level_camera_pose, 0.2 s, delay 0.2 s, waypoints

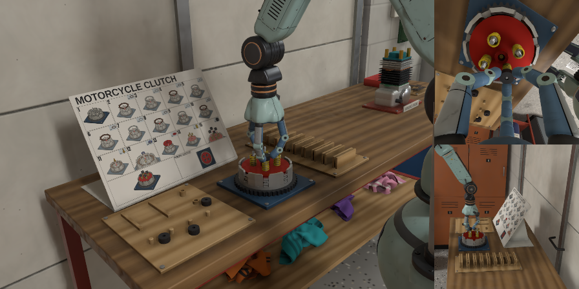R 96 391 911, 0 100 1, 58 0 -81, 22, tips 0 -19 147, 16 9 147, -16 10 147. Base. Camera 1334, -2 37 93, 100 6 0
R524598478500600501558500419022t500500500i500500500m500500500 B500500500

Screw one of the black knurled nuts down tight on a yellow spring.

R524598478500600500555500417004t500508496i490494495m510494496
